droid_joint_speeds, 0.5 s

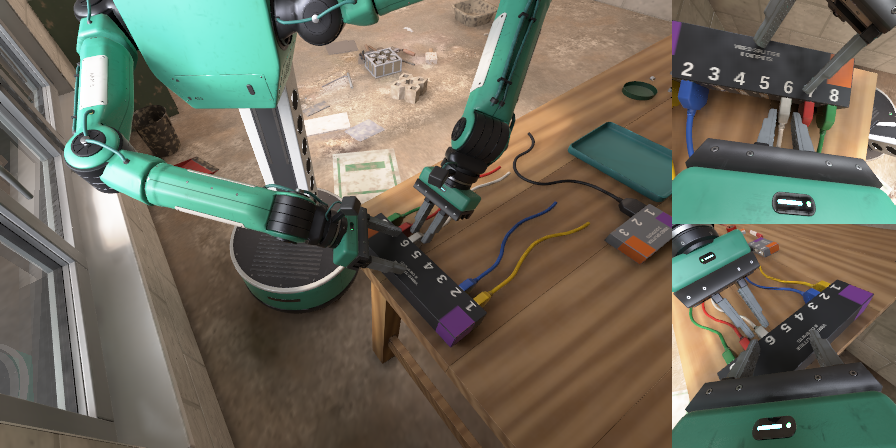R joints 76 -17 -96 63 -72 26 -34, 487 426 60, -9 86 -51, 99 11 0, 74. L joints 12 108 -42 118 120 -32 -50, 431 477 42, 34 -37 -86, -75 -67 -1, 22. Torso joints 607. Camera 852 408 603, -60 -15 -78, -13 99 -9

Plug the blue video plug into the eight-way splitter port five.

[0.00, 0.00, 0.00, 0.00, 0.00, 0.00, 0.00, 0.33, 0.00, -0.15, 0.22, -0.39, 0.12, -0.38, -0.17, 0.80, -0.002]
